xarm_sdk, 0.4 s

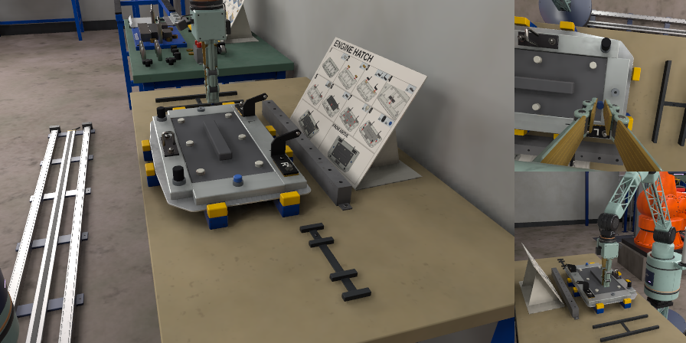R 695 412 123, 1 -2 -100, 3 100 -2, 17. Camera 468 -842 558, 24 84 -48, 96 -28 0
arm.set_servo_cartesian([694.7, 411.7, 122.8, -179.0, 0.5, 178.0])
arm.set_gripper_position(83)

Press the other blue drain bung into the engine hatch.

arm.set_servo_cartesian([674.5, 451.7, 115.0, -180.2, -0.2, 179.8])
arm.set_gripper_position(41)
